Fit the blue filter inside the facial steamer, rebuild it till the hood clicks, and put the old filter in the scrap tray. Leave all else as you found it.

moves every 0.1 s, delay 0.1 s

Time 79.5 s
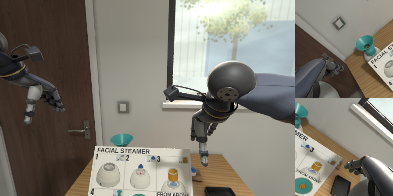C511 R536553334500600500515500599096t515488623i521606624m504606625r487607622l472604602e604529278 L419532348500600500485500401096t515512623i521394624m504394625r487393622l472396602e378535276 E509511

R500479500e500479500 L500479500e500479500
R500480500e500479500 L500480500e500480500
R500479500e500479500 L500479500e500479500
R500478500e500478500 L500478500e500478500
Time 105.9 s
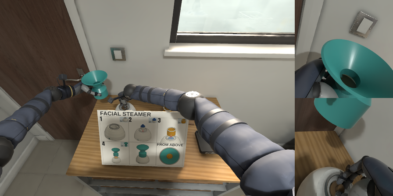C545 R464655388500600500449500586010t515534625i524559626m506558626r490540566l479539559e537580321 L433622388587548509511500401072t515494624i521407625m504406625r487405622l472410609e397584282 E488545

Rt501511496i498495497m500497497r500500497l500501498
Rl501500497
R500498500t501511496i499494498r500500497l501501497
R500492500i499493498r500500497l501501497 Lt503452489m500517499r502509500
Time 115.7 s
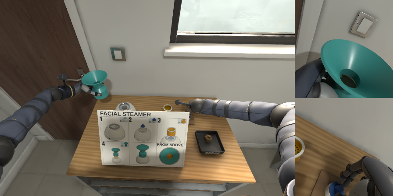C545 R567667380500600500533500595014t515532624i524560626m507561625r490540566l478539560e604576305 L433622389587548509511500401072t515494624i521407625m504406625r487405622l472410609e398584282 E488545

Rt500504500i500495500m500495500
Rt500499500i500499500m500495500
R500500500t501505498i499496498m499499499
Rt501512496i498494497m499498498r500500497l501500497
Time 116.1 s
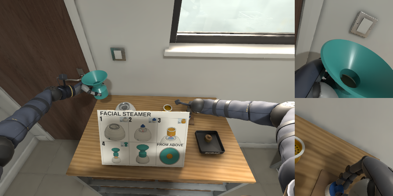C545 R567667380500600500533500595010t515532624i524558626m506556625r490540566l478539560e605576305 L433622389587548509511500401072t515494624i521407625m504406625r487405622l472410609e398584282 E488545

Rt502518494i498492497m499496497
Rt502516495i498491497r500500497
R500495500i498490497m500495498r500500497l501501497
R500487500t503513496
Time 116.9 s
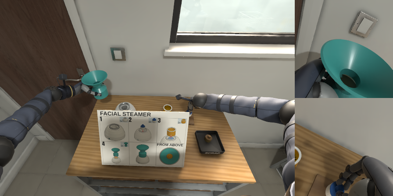C545 R566654380500600500533500595007t515535624i524558625m506556624r490540559l479540553e608570303 L433622389587548509511500401072t515494624i521407625m504406625r487405622l472410609e398584282 E488545

R473468505500494500500t502512496i498492497l500501498
R461477507500490500500m500497499
R454484507500487500500t503513496i498491497m500496498r499501499
R451489507500487500500l500501499 L500500500
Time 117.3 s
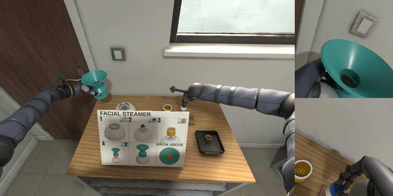C545 R551643383500600500520500598007t514535624i524558625m506556624r490541557l479541551e604568308 L433622389587548509511500401072t515494624i521407625m504406625r487405622l472410609e397584282 E488545

R450491506500487500500r500502499
R449492505500488500500t503510497i498492497m500497499
R449493505500488500500
R448495504500488500500i498491497
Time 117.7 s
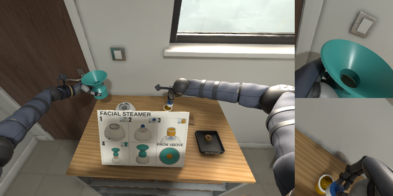C545 R532640385500600500504500600007t515535624i524558625m506556624r490543556l478542551e596568314 L433622389587548509511500401072t515494624i521407625m504406625r487405622l472410609e397584282 E488545

R448495503500489501500 L499500500
R448495503500489501500
R449495503500489500500
R449496502501488500500
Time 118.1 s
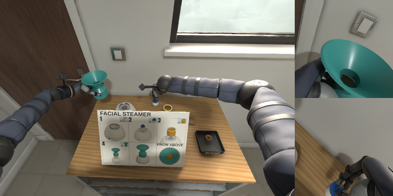C545 R507638387500600499485501599007t515535624i525558626m506556624r490543556l478542551e578569322 L433622389587548509511500401072t515494624i521407625m504406625r487405622l472410609e398584282 E488545

R448498500501487500500
R448500499500487500500t503511497
R449502498500487500500
R449504499501488501500t503513496i497490497m500496498
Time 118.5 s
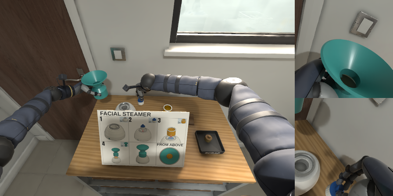C545 R485638387500600500466501594007t515535624i525558626m506556624r490543556l478542551e562570325 L433622389587548509511500401072t515494624i521407625m504406625r487405622l472410609e398584282 E488545

R453507500501489501500t503514495i497489496 L501500500
R458509500500490500500t503515495m500495498 L500500499
R468509501500492500500 L501499499
R477507501501494501500
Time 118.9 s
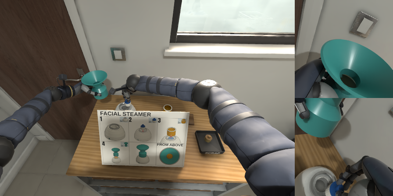C545 R467641387500600499452501588007t515536624i524558626m506556624r490543556l478542551e545573324 L433622388587548509511500401072t515494624i521407625m504406625r487405622l472410609e398584282 E488545

R488504501501497501500
R496501500t503510497i498491497m500498499
hold
R500500500500500500500 L500500500
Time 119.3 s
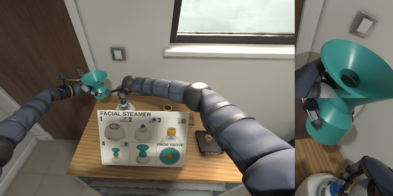C545 R463642388500600500450500586007t515535624i524558626m506556624r490543556l478542551e541574323 L433622388587548509511500401072t515494624i521407625m504406625r487405622l472410609e397584282 E488545

R500500500t502510497 L499500500
hold
Lr501508500
hold
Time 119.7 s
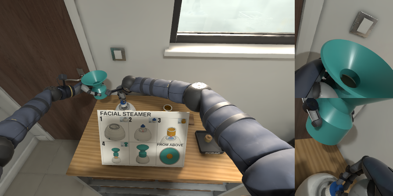C545 R463642388500600500450500586007t515535624i524558626m506556624r490543556l478542551e541574323 L433622389587548509511500401072t515494624i521407625m504406625r487405622l472410609e398584282 E488545

hold
R502500500 L501499500
hold
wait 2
R501506500501500501500
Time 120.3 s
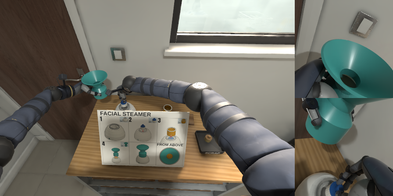C545 R464643388500600500450500586007t515535624i524558626m506556624r490543556l478542551e541574323 L433622389587548509511500401072t515494624i521407625m504406625r487405622l472410609e398584282 E488545

R502513500501500502500
R502514500501500502500
R501511500
R500511499
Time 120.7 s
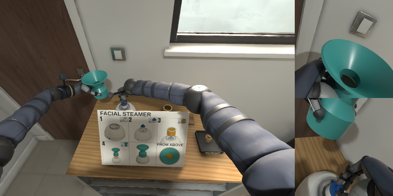C545 R464647388498600501450498586007t515535624i524558626m506556624r490543556l478542551e542576323 L433622389587548509511500401072t515494624i521407625m504406625r487405622l472410609e398584282 E488545

R500510499
R501510500
R500510500
R500510500
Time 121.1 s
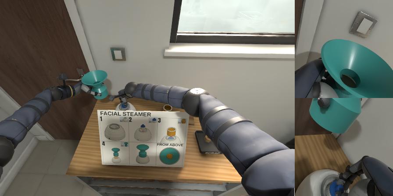C545 R464652388497600501449498586007t515535624i524558626m506556624r490543556l478542551e540579322 L433622389587548509511500401072t515494624i521407625m504406625r487405622l472410609e398584282 E488545

R501508500
R501505500
hold
Rt502511496m500497498
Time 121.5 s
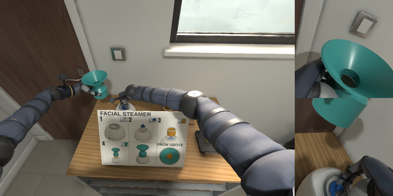C545 R464655388497600501449497586007t515535624i524558626m506556624r490543556l478542551e539580321 L433622389587548509511500401072t515494624i521407625m504406625r487405622l472410609e398584282 E488545

Rt502512496i498490496
Rt502509497i498492497
Rt500503499i499497499m500499500
R501500500500499500500t500499500i500501500m500501500
Rt500498500i500502500m500502500
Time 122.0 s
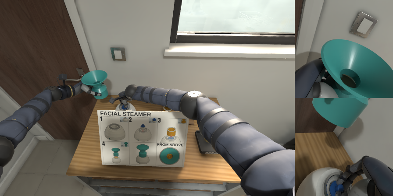C545 R464655388497600501449497586009t515534624i524559626m506556624r490543556l478542551e539580321 L433622389587548509511500401072t515494624i521407625m504406625r487405622l472410609e398584282 E488545

R501499500t500497500i500503500m500504500
R500491500t500496500i500504500m500505500
R502481500500501500500t500488500i500513499m500513501r500500503l500499504
R512475501t500481500i499519499m500520501r500499504l500499503
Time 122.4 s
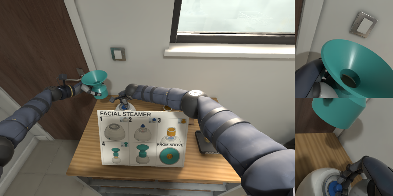C545 R465651388497600501449498586021t515529624i524566626m507563624r490543557l478541551e541578322 L433622389587548509511500401072t515494624i521407625m504406625r487405622l472410609e398584282 E488545

R524476502500501500500t500475500i499523499m500525501r500498507l501498505 L500500499
R539487504500501500500t500483500r500499504l500500503 L500500499
R549499505500502500500i500508500m500510500r499501503l500500503
R553505506499502500500t500497500r500500502l500500503
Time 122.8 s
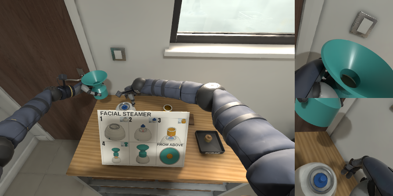C545 R480645390498600502451497587067t515506624i523588625m507588625r490542563l478540556e557574324 L433622388587548509511500401072t515494624i521407625m504406625r487405622l472410609e398584282 E488545

R553506505499502500500r500500502l500500502
R553506505499502499500
R553506505499502499500r500499501l501499501
R552506506499502499500r500499501l501499501
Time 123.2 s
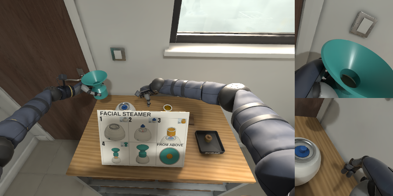C545 R502648392498600501454498589069t515505624i524589625m507589625r490541565l478540559e574573322 L433622388587548509511500401072t515494624i521407625m504406625r487405622l472410609e398584282 E488545

R553506506
R553505506500502500500r500500501
R553506505500503500500r500500501 L501499500
R546512505500502499500
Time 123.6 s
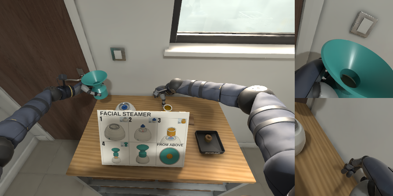C545 R525650394499600501457499590069t515505624i524589625m507589625r490541566l479539559e587573317 L433622388587548509511500401072t515494624i521407625m504406625r487405622l472410609e397584282 E488545

R537518504499502499500
R521520502
R509517501500501500500
R502509500
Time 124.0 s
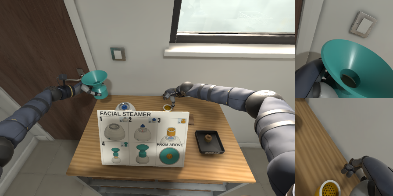C545 R536657396499600500458500591069t515505624i524589625m507589625r490541566l479539559e590575315 L433622388587548509511500401072t515494624i521407625m504406625r487405622l472410609e397584282 E488545

R501503500
hold
hold
L500500500
hold
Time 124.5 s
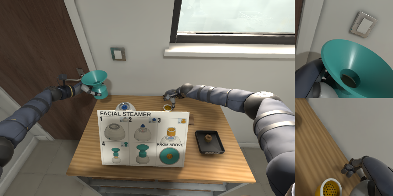C545 R536659396500600500459500591069t515505624i524589625m507589625r490541566l479539559e589576315 L433622389587548509511500401072t515494624i521407625m504406625r487405622l472410609e397584282 E488545

R498499500
R497499500
hold
hold
hold
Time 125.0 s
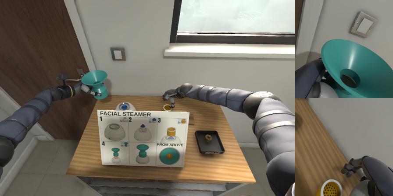C545 R535659396500600500459500591069t515505624i524589625m507589625r490541566l479539559e589576315 L433622389587548509511500401072t515494624i521407625m504406625r487405622l472410609e398584282 E488545

R500510500
R499520500
R499524499 L499500500
R499521500
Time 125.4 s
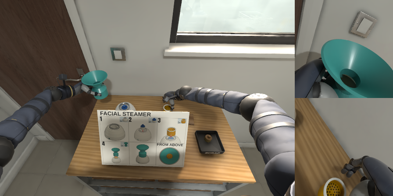C545 R535665396500600500459500591069t515505624i524589625m507589625r490541566l479539559e586580316 L433622389587548509511500401072t515494624i521407625m504406625r487405622l472410609e398584282 E488545

R500518500 L501499500
R501515500
R501509500
hold
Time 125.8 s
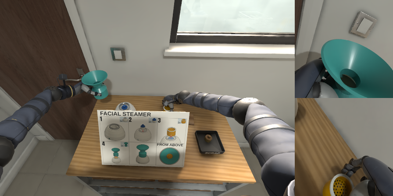C545 R535672396499600500459500591069t515505624i524589625m507589625r490541566l479539559e582583315 L433622389587548509511500401072t515494624i521407625m504406625r487405622l472410609e398584282 E488545

hold
R499499500 L499500499
Rt500505500i500495500m500496500
Rt500513500i500488500m500488500
Ri500488500m500488500
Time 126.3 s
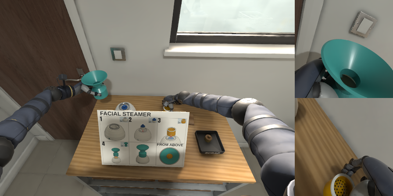C545 R535672396500600500459500591064t515507624i524586625m507586625r490541566l479539559e582583316 L433622388587548509511500401072t515494624i521407625m504406625r487405622l472410609e397584282 E488545

Rt500511500i500489500m500489500
Rt500503500i500499500m500500499
R501500499t501510499i499498500m500498499r500500497l500500498
Rt501518497i499495499m500495498
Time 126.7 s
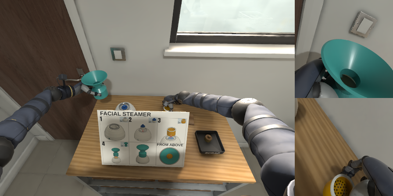C545 R535672396500600500459500591052t515513625i524579626m507579625r490541566l479539559e582583315 L433622388587548509511500401072t515494624i521407625m504406625r487405622l472410609e397584282 E488545

Ri499493499r500500497l501500497
R500498500t501518497i499489498m499490498r500500497
R500490500l501501498
R500479500r500500497l500500498
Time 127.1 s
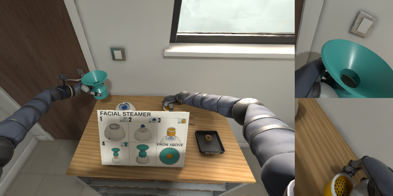C545 R535671396500600500459500591049t515515624i524579625m506579625r490540562l479539556e583583315 L433622388587548509511500401072t515494624i521407625m504406625r487405622l472410609e397584282 E488545

R500468500i499490499r500500497l500500498
R499460500
R495457499r500501497l500501498
R488459498
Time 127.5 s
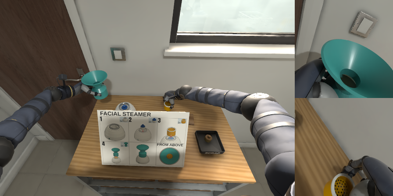C545 R535657396500600501459499591049t515515624i524579625m506579625r491540559l479539554e590574316 L433622388587548509511500401072t515494624i521407625m504406625r487405622l472410609e397584282 E488545

R472468496499499500500
R458478495499498499500r499501499l500501499
R448487494500497499500
R446491494500497500500e470495513
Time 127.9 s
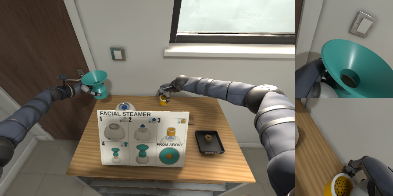C545 R521645394500600500457500590049t515515624i524579625m506579625r490542557l479541552e584570319 L433622388587548509511500401072t515494624i521407625m504406625r487405622l472410609e397584282 E488545

R446492493m501491498r500501499l500501499e467497512 Lt504452488i499529498
R447492493500498500500
R447493493 L501499500
R447493494501498500500
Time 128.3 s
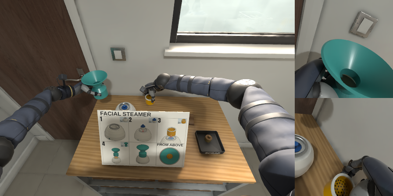C545 R498642392500600500454500589049t515515624i524579625m507579625r490543556l478542551e569570324 L433622388587548509511500401072t516494624i520407625m504406625r487405622l472410609e398584282 E488545

R446495494500497500500
R446498493500497500500 L499499499
R450503493
R457507494501498500500
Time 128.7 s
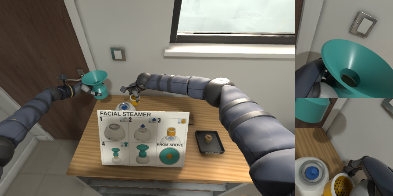C545 R475640389500600500451500587049t515515624i524579625m507579625r490543556l478542551e550571325 L433622388587548509511500401072t516494624i520407625m504406625r487405622l472410609e397584282 E488545

R469507496 Lt501452488r501508500
R481505498 L501500500
R492503499
hold
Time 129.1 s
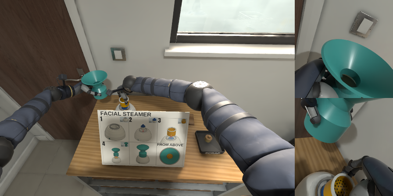C545 R464643388500600500450500586049t515515624i524579625m507579625r490543556l478542551e541573324 L433622388587548509511500401072t516494624i520407625m504406625r487406621l472410609e398584282 E488545

L501499500
R500500500 L500499500
hold
hold
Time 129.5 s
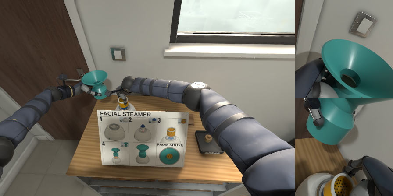C545 R463643388500600501450500586049t515515624i524579625m507579625r490543556l478542551e540573323 L433622389587548509511500401072t516494624i520407625m504406625r487405621l472410609e398584282 E488545

hold
hold
R501499499 Lt500452488m501516499r502509500
R502500499 L501500500
R502500500
